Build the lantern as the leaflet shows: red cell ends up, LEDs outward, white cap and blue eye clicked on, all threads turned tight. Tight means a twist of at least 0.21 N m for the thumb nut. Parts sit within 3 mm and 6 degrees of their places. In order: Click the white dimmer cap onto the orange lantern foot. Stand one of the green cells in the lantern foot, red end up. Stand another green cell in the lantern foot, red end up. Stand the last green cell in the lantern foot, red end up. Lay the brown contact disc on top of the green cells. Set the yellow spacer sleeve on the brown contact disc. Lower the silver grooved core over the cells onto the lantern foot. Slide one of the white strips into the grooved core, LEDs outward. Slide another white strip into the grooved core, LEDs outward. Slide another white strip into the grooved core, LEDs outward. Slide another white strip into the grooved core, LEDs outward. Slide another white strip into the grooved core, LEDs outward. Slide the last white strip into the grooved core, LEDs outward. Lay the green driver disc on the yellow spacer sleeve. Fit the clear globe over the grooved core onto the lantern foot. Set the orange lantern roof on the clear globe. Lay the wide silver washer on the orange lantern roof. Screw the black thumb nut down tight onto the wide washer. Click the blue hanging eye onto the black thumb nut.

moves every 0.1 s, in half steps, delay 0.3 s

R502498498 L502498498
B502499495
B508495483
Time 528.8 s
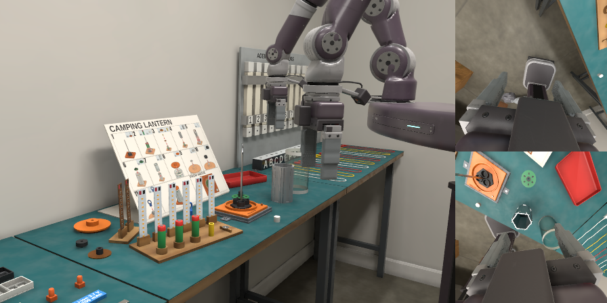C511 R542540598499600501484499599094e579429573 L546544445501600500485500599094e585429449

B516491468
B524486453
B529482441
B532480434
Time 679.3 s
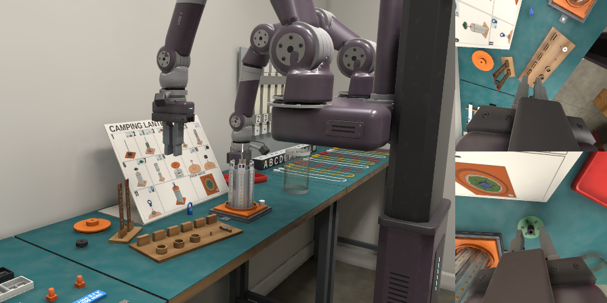C511 R515597597501600500533500594032e533474584 L470550511500600500592500461014e498431492

hold
hold
hold
R500498500500502500468
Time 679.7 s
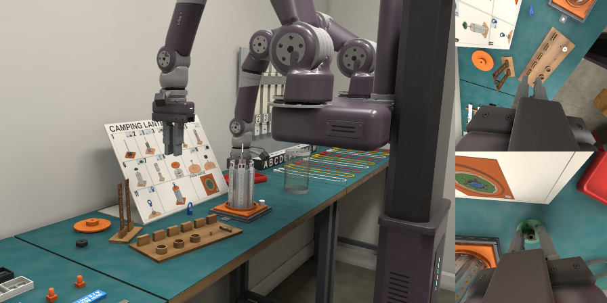C511 R515600597500600500533500594032e533476584 L470550511500600500592500461014e498431492

hold
hold
hold
R502488498
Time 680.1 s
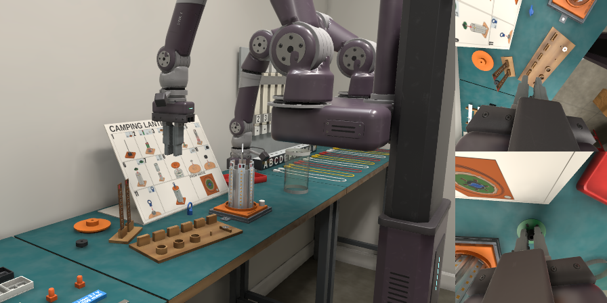C511 R515600597500600500534500594014e533476584 L470550511500600500592500461014e498431492

R502474498
R501450494
R500424482500498500500
R496402467
R493394453
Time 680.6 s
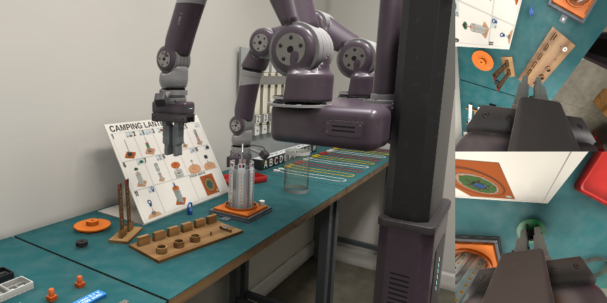C511 R515596597500600500534500594014e534471584 L470550511500600500592500461014e498431492

R490392443
R489392434
R488398430
R486400428
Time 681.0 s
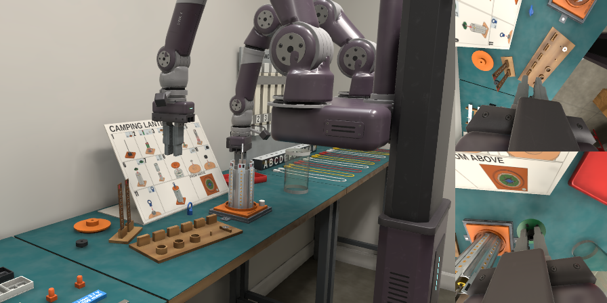C511 R514575589500600501533500594014e537450574 L470550511500600500592500461014e498431492

R486400424
R489402422500498500500
R488416424
R488442430
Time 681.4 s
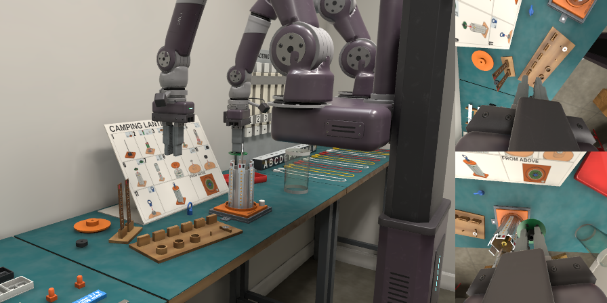C511 R510553574499600501533500594014e545433560 L470550511500600500592500461014e498431492

R490478449
R495512475
R501522494498500500500
R504512500
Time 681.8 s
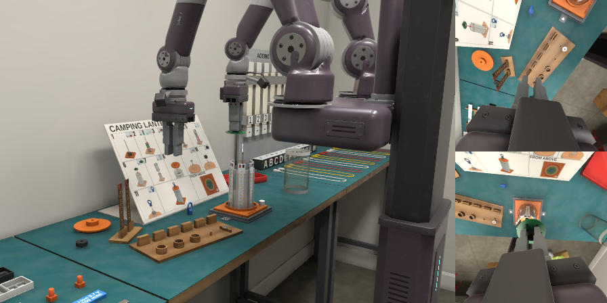C511 R508538559499600501532499595014e550426550 L470550511500600500592500461014e498431492

R504502500
L504498498
R502498498
R508504497
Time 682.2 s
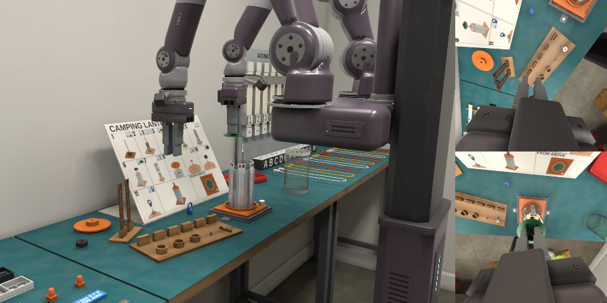C511 R507541557500600500532500595014e548427551 L470550511500600500592500461014e498431492

R519512494
R529516491500502500500
R531518489
R527514493
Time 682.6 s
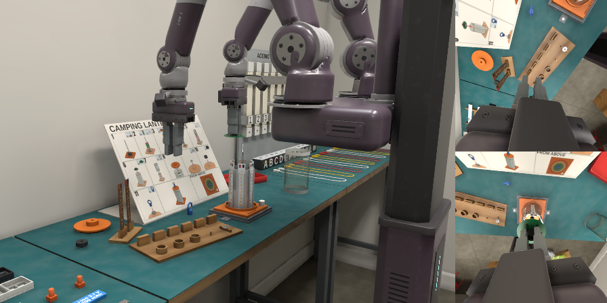C511 R508542557500600500532500595014e548428550 L470550511500600500592500461014e498431492

R512506497
R504500498
hold
hold
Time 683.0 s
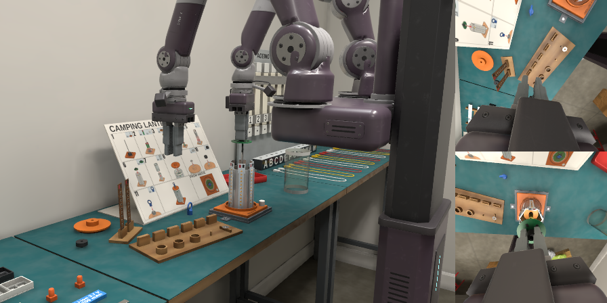C511 R514545555500600500533500594014e548428550 L470550511500600500592500461014e498431492

R502500500
R502502500
R502506500
R502506500
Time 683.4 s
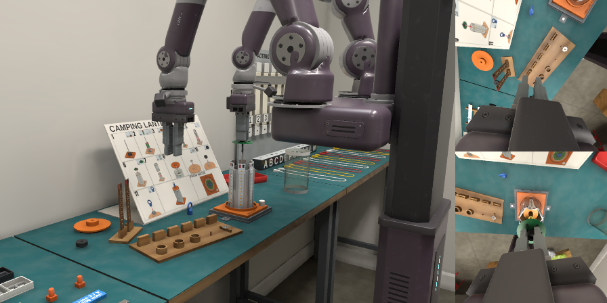C511 R513546555500600500533500594014e548428550 L470550511500600500592500461014e498431492

R502508498
R502508498
R502508500
R502508500
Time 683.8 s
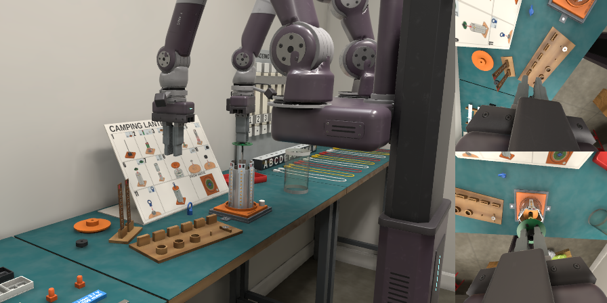C511 R513547555500600500533500594014e547429550 L470550511500600500592500461014e498431492

R502510500
R502510500
R502510500
R502510498
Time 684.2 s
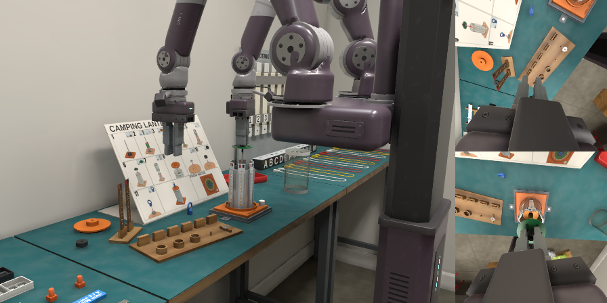C511 R513550555500600500533500594014e546431550 L470550511500600500592500461014e498431492

R502510498
R502508500
R502508500
R504510500
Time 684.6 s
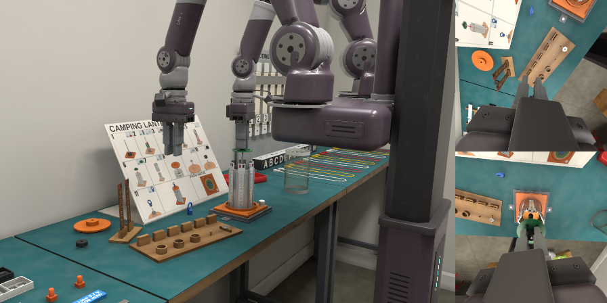C511 R513552555500600500533500594014e544432550 L470550511500600500592500461014e498431492

R502498500
hold
hold
hold
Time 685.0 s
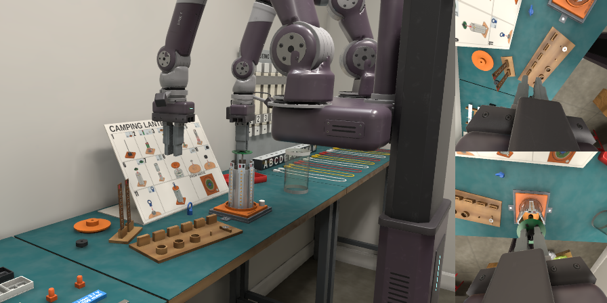C511 R514553555500600500533500594014e544433551 L470550511500600500592500461014e498431493

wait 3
R504498498500502500500
hold
R502500498
hold
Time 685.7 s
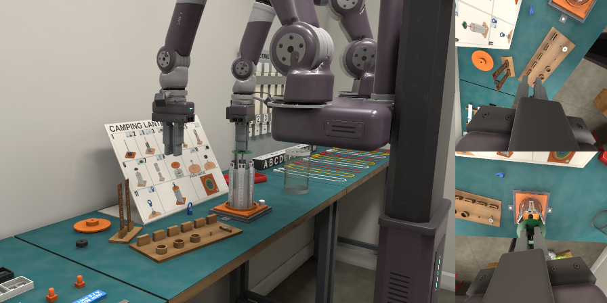C511 R513553555500600500533500594014e544433551 L470550511500600500592500461014e498431492

hold
R502500498
R504500498
hold
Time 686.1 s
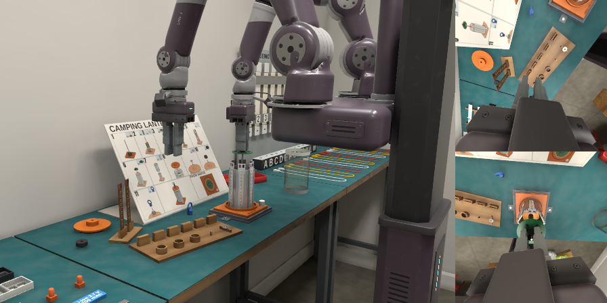C511 R513553555500600500534500594014e544433550 L470550511500600500592500461014e498431492

R504498502
hold
R500500502
hold
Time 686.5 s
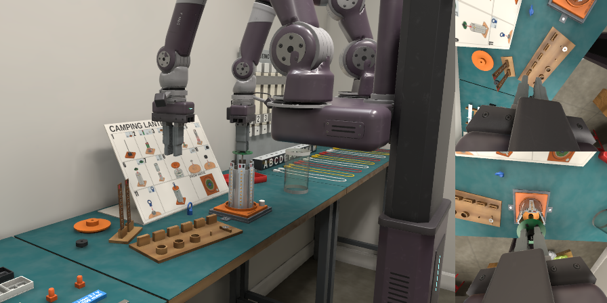C511 R514553555500600500534500594014e544433550 L470550511500600500592500461014e498431492

R500504500
R502506500
R502512500
R502516500
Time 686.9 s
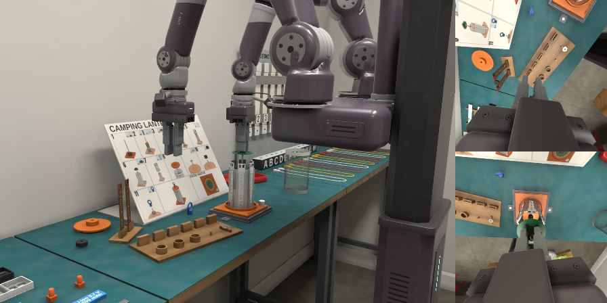C511 R514553555500600500534500594014e543433551 L470550511500600500592500461014e498431492

R502498500
R502496500
hold
hold
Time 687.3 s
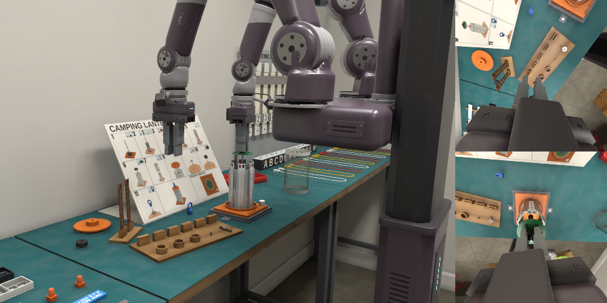C511 R514554555500600500534500594014e543434551 L470550511500600500592500461014e498431493

hold
hold
R502498500500502500500
R502498500500506500500
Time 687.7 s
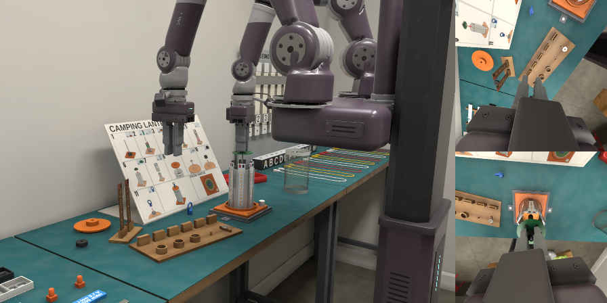C511 R514554555500600500534500594014e543433551 L470550511500600500592500461014e498431492

R502498500500508500500
R500500498
R500500498500502500500
hold
R502498498
